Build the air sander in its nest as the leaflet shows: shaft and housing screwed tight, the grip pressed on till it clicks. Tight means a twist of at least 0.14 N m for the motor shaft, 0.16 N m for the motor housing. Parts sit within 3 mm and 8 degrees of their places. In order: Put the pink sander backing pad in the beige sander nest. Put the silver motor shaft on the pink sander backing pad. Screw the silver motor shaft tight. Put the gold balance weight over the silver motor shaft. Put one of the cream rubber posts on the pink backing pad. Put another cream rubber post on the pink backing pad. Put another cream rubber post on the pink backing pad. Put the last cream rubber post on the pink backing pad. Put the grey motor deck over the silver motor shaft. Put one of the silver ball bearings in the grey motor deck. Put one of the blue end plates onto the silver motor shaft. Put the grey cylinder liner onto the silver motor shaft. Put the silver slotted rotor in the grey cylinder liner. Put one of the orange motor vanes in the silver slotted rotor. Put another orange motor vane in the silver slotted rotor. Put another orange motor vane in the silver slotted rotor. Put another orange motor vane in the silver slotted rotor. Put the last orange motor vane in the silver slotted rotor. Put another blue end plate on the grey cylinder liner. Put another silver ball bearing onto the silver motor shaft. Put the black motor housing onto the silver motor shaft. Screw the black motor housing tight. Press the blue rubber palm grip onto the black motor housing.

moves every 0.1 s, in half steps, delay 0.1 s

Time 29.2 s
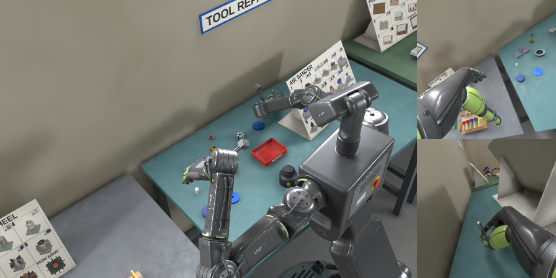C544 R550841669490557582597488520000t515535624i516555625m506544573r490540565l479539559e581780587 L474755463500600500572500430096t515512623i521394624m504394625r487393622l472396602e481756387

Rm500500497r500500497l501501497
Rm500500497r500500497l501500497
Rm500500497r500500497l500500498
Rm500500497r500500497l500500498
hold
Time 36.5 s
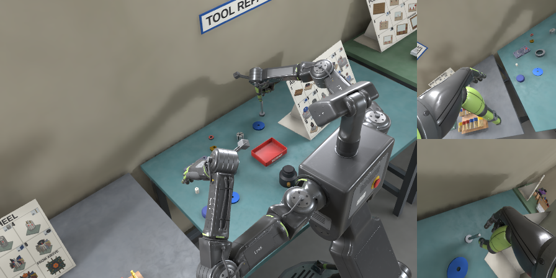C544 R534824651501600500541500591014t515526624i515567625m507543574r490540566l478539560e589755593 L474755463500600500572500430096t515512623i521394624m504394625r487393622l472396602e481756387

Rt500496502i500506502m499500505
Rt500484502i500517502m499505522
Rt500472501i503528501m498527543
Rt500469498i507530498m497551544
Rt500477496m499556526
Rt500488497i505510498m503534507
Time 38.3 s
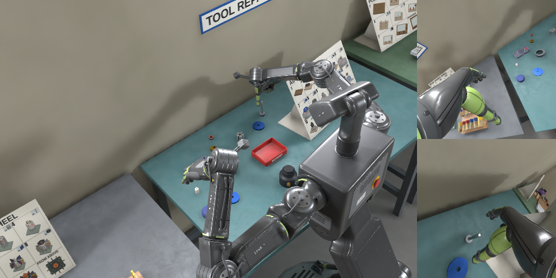C544 R534824651501600500541499591096t515488623i523606624m506606626r490540566l478539560e590755593 L474755463500600500572500430096t515512623i521394624m504394625r487393622l472396602e481756387

R503502499
R503514499499502502500i500487500m500489499
R501528498t500509500i500491500m500489500
R500550500t500510499i500490499m500488500
R502568501t500511499i500489500m500488500
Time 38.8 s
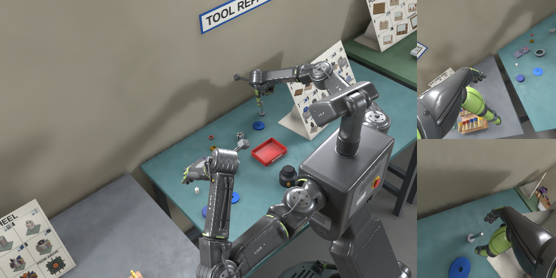C544 R534831651500600500542500591061t515509625i523584626m506587625r490540566l478539560e588758592 L474755463500600500572500430096t515512623i521394624m504394625r487393622l472396602e481756387

R503576499t500502500i501500500m500499500
R503572499t501512499i500495500m500494499r500500499l501500498
R503556499t500501500i500498500m500498500r500500501l501500500
R503538499t501511498i499492499m500492499r500500499l500500499
R503518499t500497500i500499500m500498500r500500501l500500501
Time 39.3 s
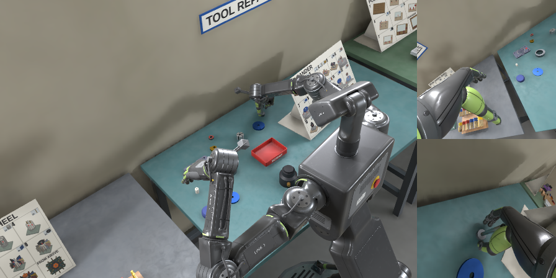C544 R533847651500600500542500591044t515519624i523577625m506579625r490540566l479539559e584768590 L474755463500600500572500430096t515512623i521394624m504394625r487393622l472396602e481756387

Ri500501500
hold
hold
hold
R503504499
R503508499
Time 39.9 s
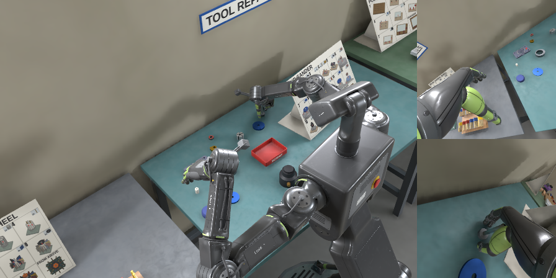C544 R534849651500600500542500591045t515517624i523577625m506577625r490540566l479539560e584770590 L474755463500600500572500430096t515512623i521394624m504394625r487393622l472396602e481756387

R503510499
R503498499
R503498499
hold
hold
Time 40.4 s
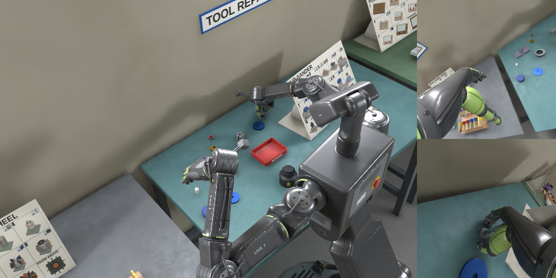C544 R533850651500600500542500591046t515516624i523577625m506577625r490540566l479539560e583770590 L474755463500600500572500430096t515512623i521394624m504394625r487393622l472396602e481756387

hold
Ri501500500
Rt500501500i501499500
Rt500505500i500495500m500496500
R504496501
Ri500495500m500496500
Rt500503500i500495500m500496500
Rt500503500i500495500m500496500
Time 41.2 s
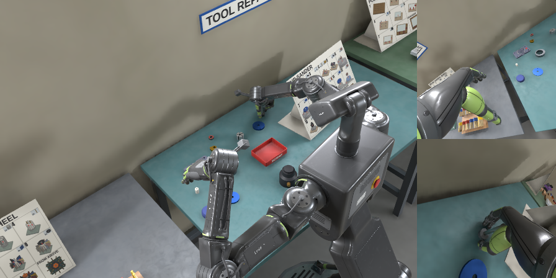C544 R534850651500600500542500591036t515521624i524572625m506573625r490540566l479539560e583770590 L474755463500600500572500430096t515512623i521394624m504394625r487393622l472396602e481756387

Rt500503500i500495500m500496500
Rt500503500i500495500m500496500
Rt500503500i500495500m500496500
Rt500504500i500495500m500496500
R503498499t500504500i500495500m500496500
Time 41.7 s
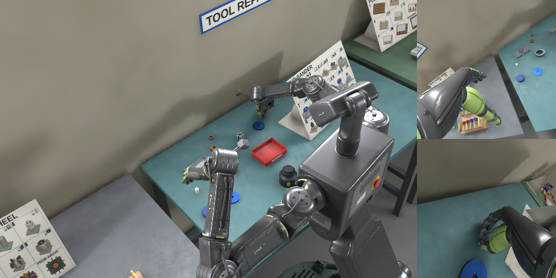C544 R534850651500600500542500591024t515525624i524563625m506566625r490540566l479539560e583770590 L474755463500600500572500430096t515512623i521394624m504394625r487393622l472396602e481756387

Rt500499500i500499500m500496500
Rm500496501
Rt500503499i499497499m500501500
Rt501511498i499494499m500499499r500500499l500500499
Rt501515497i499493498m500497498r500500497l501500497
Rm500495498
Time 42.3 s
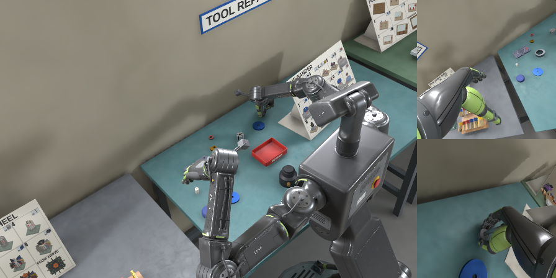C544 R534850651500600500542500591021t515526624i524562626m506564625r490540566l479539559e583770590 L474755463500600500572500430096t515512623i521394624m504394625r487393622l472396602e481756387

Ri499492498m500494498r500500497l501500497
Rr500500497l500500498
Rr500500497l500500498
Rr500500497l500500498
hold
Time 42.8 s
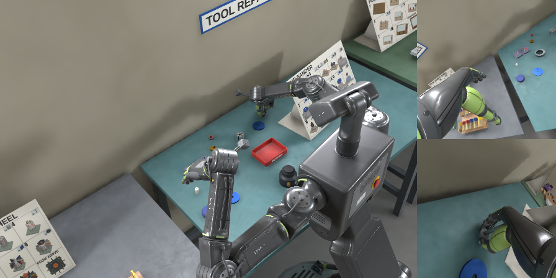C544 R534850651500600500542500591020t515527624i524561626m506563625r490540560l479540554e583770590 L474755463500600500572500430096t515512623i521394624m504394625r487393622l472396602e481756387

Rr500501497l500501498
R503488499
R503474499
R503452497500496500500m500495498r500501499l500501498
R504432495500490500500
R506414494500486500500t502514497i498492497r500501499
